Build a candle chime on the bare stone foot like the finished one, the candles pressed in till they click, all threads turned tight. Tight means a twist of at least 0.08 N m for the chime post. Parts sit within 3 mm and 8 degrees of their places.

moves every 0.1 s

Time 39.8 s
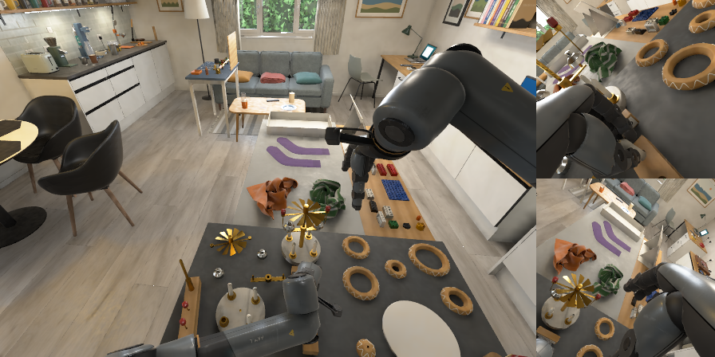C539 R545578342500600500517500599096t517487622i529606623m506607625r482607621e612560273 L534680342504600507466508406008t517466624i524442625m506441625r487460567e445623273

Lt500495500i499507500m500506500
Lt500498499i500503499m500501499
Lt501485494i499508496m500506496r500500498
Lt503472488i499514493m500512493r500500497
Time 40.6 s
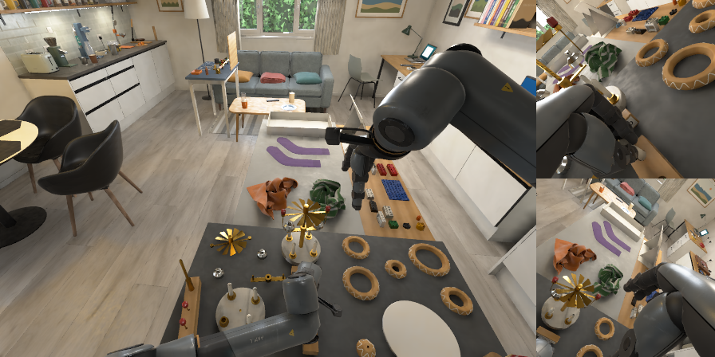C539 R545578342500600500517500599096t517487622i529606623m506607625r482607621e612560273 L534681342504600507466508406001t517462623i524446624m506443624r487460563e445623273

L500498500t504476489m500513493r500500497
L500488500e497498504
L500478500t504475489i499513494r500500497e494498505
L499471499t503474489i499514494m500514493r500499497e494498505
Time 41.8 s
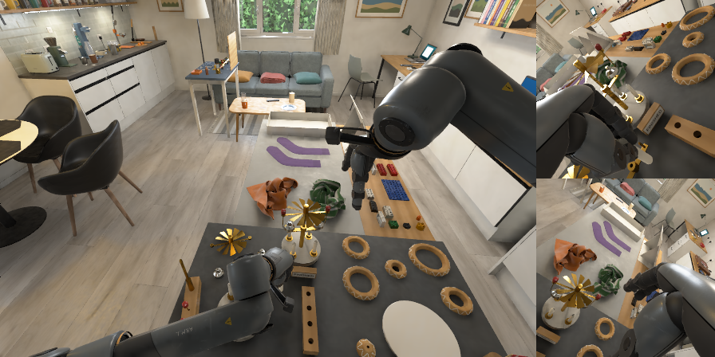C539 R545578342500600500517500599096t517487622i529606623m506607625r482607621e612560273 L508654334505600507447509416000t517461623i524446624m506443624r486457556e412615269

L445505483499513500500
L446509483500513500500
L447513483500512500500
L449518484499511500500
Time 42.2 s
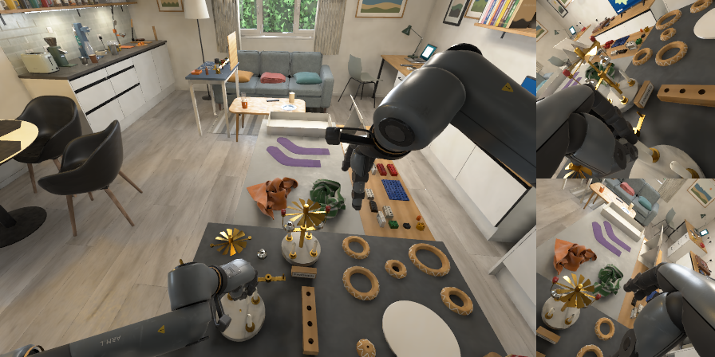C539 R545578342500600500517500599096t517487622i529606623m506607625r482607621e612560273 L484658327506600506431509428000t517461623i524446624m506443624r486457556e389599258

L455521486499510500500
L468523491500507500500
L482520495500504500500
L492512498
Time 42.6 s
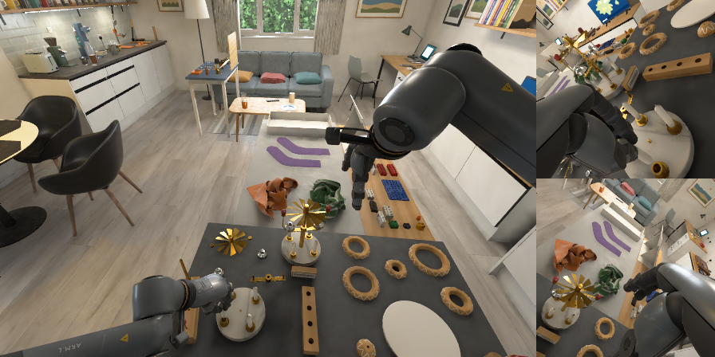C539 R545578342500600500517500599096t517487622i529606623m506607625r482607621e612560273 L470667323507600506424509436000t517461623i524446624m506443624r486457556e382588254

hold
L500501499500500501500
hold
hold
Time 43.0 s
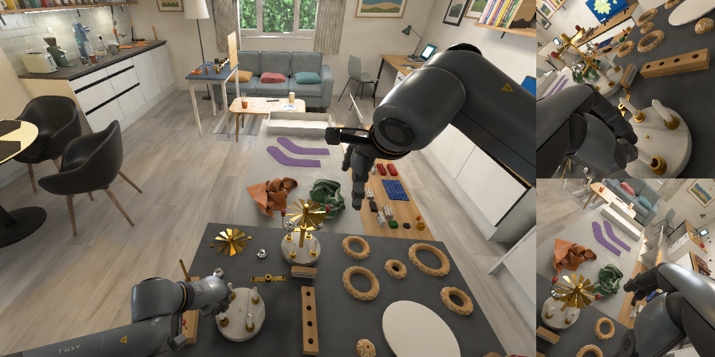C539 R545578342500600500517500599096t517487622i529606623m506607625r482607621e612560273 L469668322507600505423509436000t517461623i524446624m506443624r486457556e382588254

L501506499500500501500
L502512499
L501509499499500501500
hold
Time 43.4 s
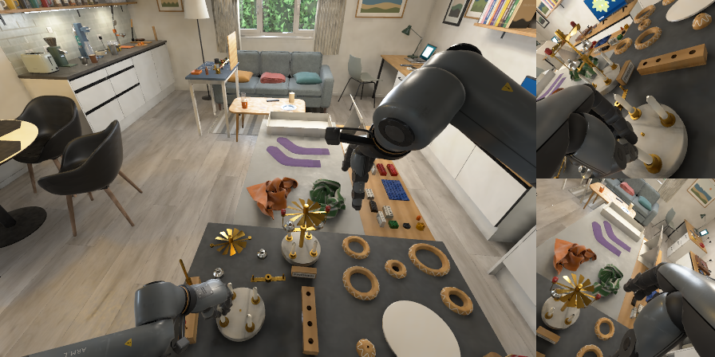C539 R545578342500600500517500599096t517487622i529606623m506607625r482607621e612560273 L470671322506600505423507436000t517461623i524446624m506443624r486457556e383590254

hold
hold
L500500501
L500501502
L500502502
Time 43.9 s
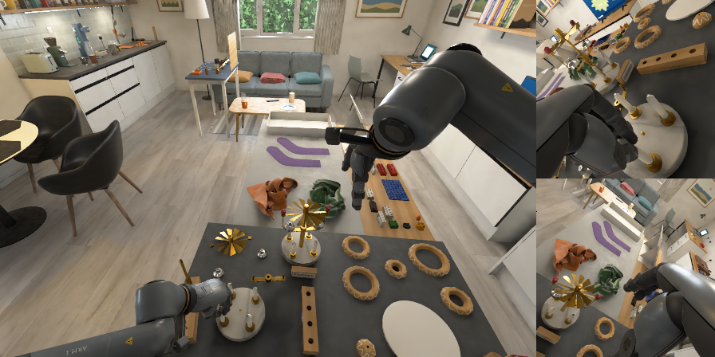C539 R545578342500600500517500599096t517487622i529606623m506607625r482607621e612560273 L469671322505600505423507436000t517461623i524446624m506443624r486457556e383590255

L500503502
L500506501
L500508499
L500506499
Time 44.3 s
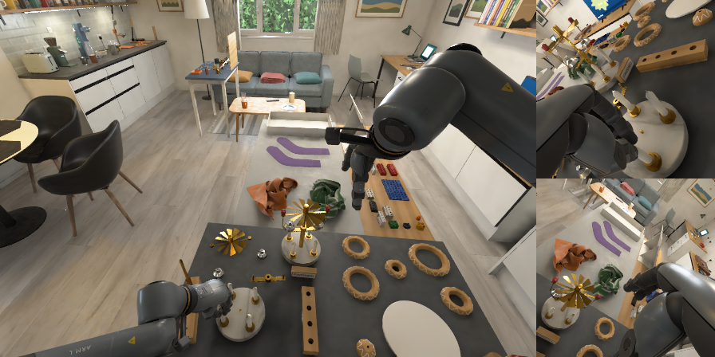C539 R545578342500600500517500599096t517487622i529606623m506607625r482607621e612560273 L469674323505600504423507436000t517461623i524446624m506443624r486457556e384592254

hold
hold
hold
L500506500
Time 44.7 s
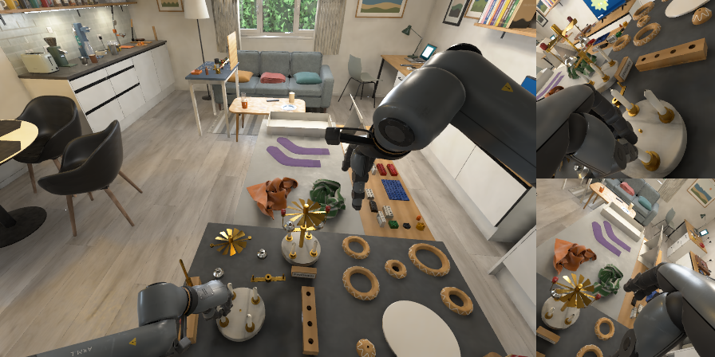C539 R545578342500600500517500599096t517487622i529606623m506607625r482607621e612560273 L469675323505600505423507436000t517461623i524446624m506443624r486457556e384592254

L500512500
L500514500t504470485m500518490
L499517498
L498517500t504468484m500516492
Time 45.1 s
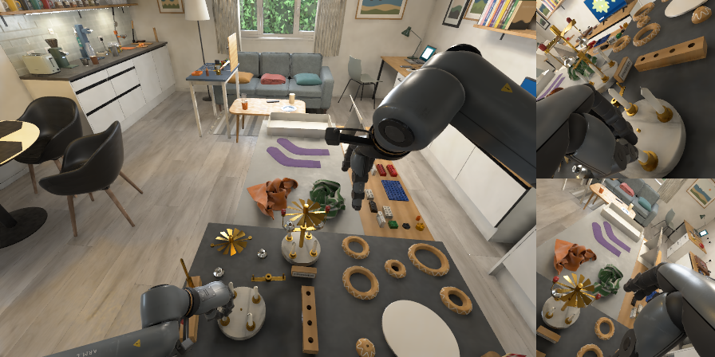C539 R545578343500600500517500599096t517487622i529606623m506607625r482607621e612560275 L470676325506600507423509437000t517462623i524448624m506444623r486457556e386595256

L497517500498500501500
hold
L497516499
L497514499
L497506500
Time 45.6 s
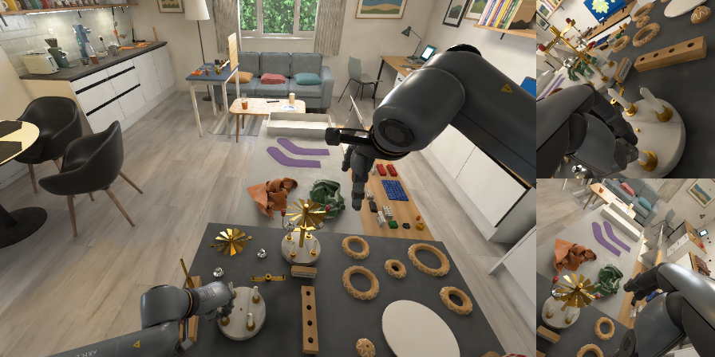C539 R545578343500600500517500599096t517487622i529606623m506607625r482607621e612560274 L470676324506600507423509437000t518462623i524448624m506444623r486457556e386595255

L497498500
L498497500
hold
hold
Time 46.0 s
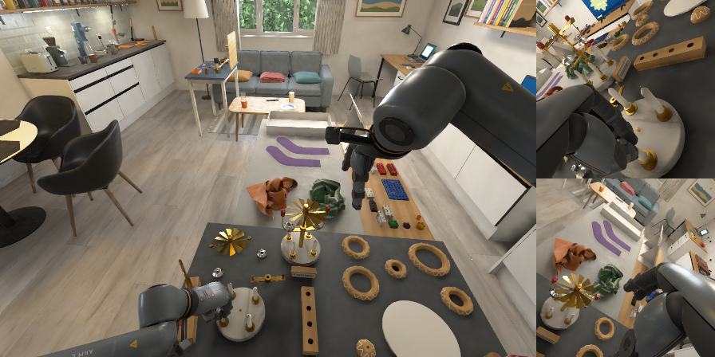C539 R545578342500600500517500599096t517487622i529606623m506607625r482607621e612560272 L469676322505600505423507436000t518462623i524448624m506443624r486457556e385593253

hold
hold
L500497501t503476489i499512494m500513493
Lt501491497i500504498m500505498
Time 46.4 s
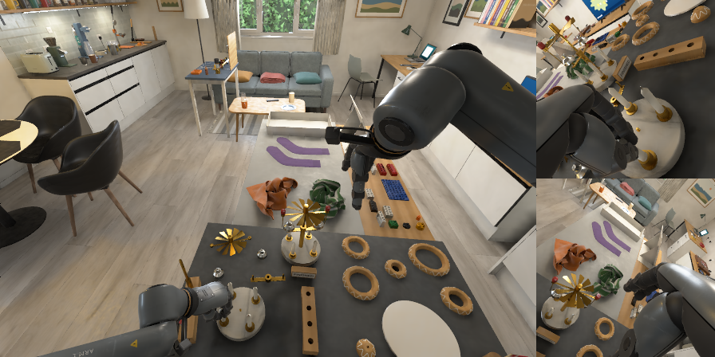C539 R545578342500600500517500599096t517487622i529606623m506607625r482607621e612560273 L469676323505600505423507436000t518462623i524447624m506443624r486457556e385593254

L500496500t500501500i500499500m500499500
L500494499t500501500i500499500
L500485499t500501500i500499500m500498500
L500476499t500501500i500498500m500498500
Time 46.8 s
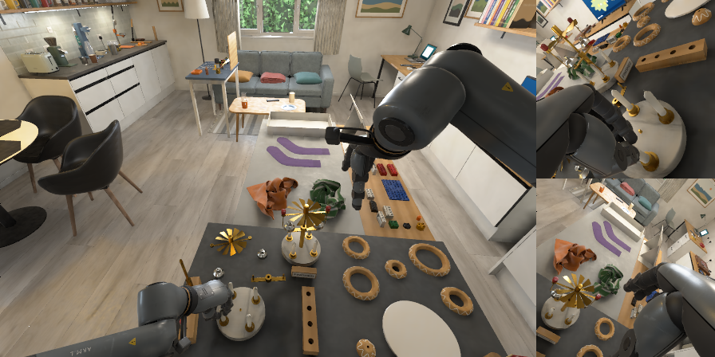C539 R545578342500600500517500599096t517487622i529606623m506607625r482607621e612560273 L469673323505600505423507437005t518464623i524445624m506440625r486457556e384591254

L500473499t500505500i501493500m500495500r500501502
L500476500t499511500i501487500m500490500r500501505
L500486500i501488500r500503506
Lr500502506
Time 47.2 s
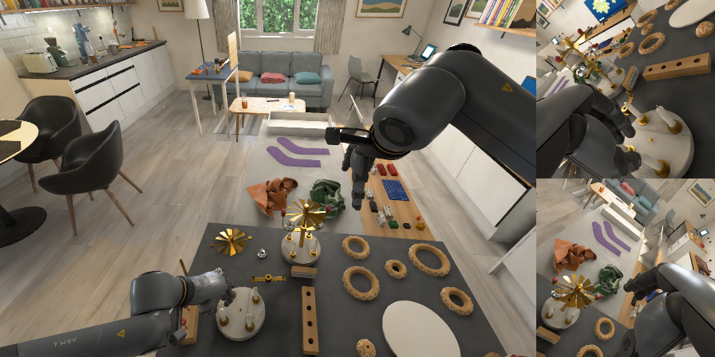C539 R545578342500600500517500599096t517487622i529606623m506607625r482607621e612560273 L470663323505600505423507437022t517472623i525434624m506432625r487459560e381585256

Lt500503500i500496500r500501505
Lr500500504
hold
Le502508492
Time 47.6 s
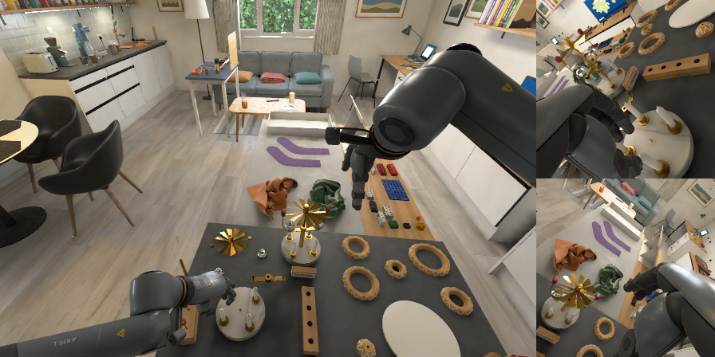C539 R545578342500600500517500599096t517487622i529606623m506607625r482607621e612560273 L470663323505600505423507437028t517475623i526431624m506430625r487460566e381585256

Le505518483
Lr500500501e509525477
L501500500e512528475
Le516530474
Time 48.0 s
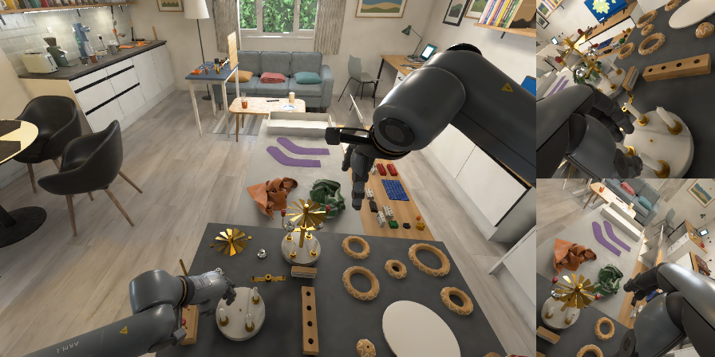C539 R545578342500600500517500599096t517487622i529606623m506607625r482607621e612560273 L470663323505600505423507437028t517475623i526431624m506430625r487460567e385594247

L501500500e519530473
Le523530473
Le527530474
L501499500e532530474
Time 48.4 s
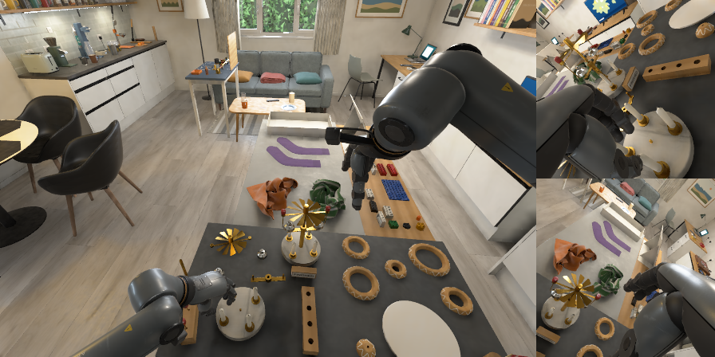C539 R545578342500600500517500599096t517487622i529606623m506607625r482607621e612560273 L469663323505600505423507436028t517475623i526431624m506430625r487460567e394607235

Le534527477
L501500500500500500500e523517486
Le509506495
hold
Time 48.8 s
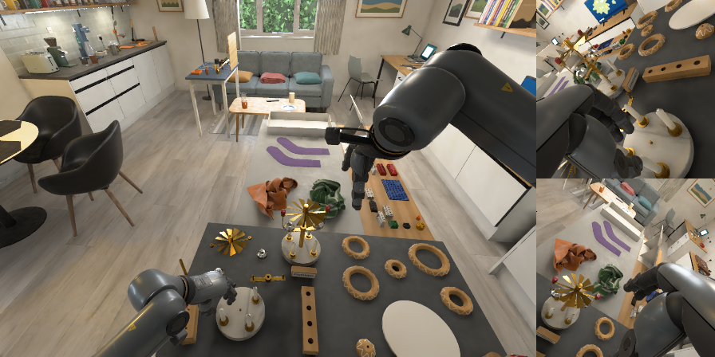C539 R545578343500600500517500599096t517487622i529606623m506607625r482607621e612560273 L469663323505600505423507436028t517475623i526431624m506430625r487460567e404615229

L499500500
hold
L498497501t500503500i500498500m500498500
L493488506498501498500
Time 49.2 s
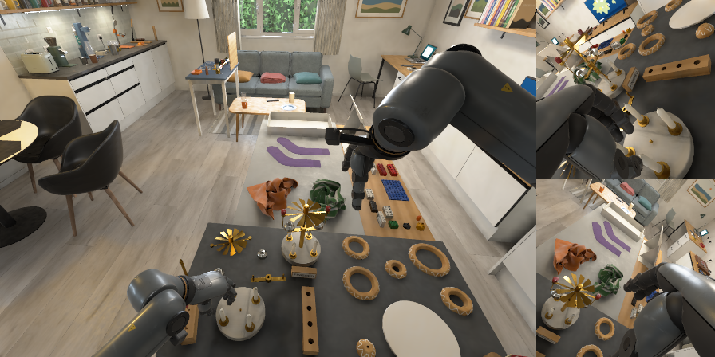C539 R545578342500600500517500599096t517487622i529606623m506607625r482607621e612560273 L469663323505600505423507436029t517476623i526430624m506430625r487460567e404615229

L485479512495503496500
L475473520492505494500
L467470526489506492500e480485535
L464468530488507491500e485486539
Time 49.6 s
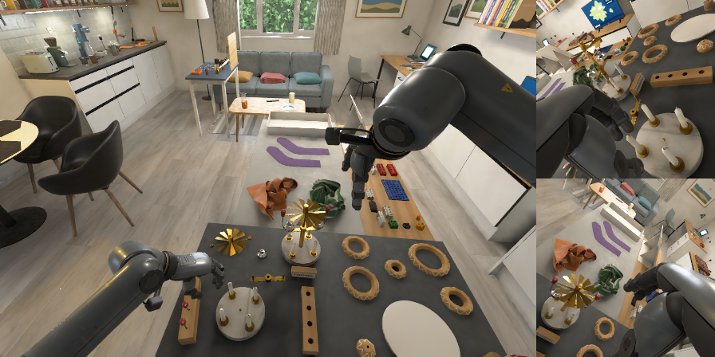C539 R545578342500600500517500599096t517487622i529606623m506607625r482607621e612560273 L460652330513599493420507441033t517478623i526429624m506429625r487460567e396609240

L464468531487507491500e490486542
L465470530487507492500e495487543
L467474527488506492500
L474483521491505494500
